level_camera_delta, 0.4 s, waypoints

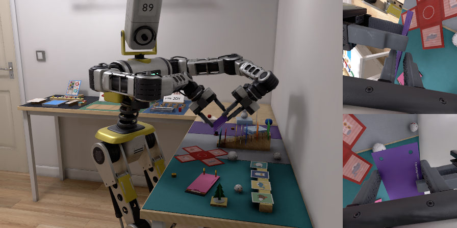R 192 329 1268, 69 72 -8, 72 -69 -9, 69. L 220 312 1235, -72 69 9, 68 72 -9, 14. Base. Camera 512, 0 24 97, 100 0 0

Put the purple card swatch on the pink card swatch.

R484518482499504509492 L522484503500500500500 B499500500
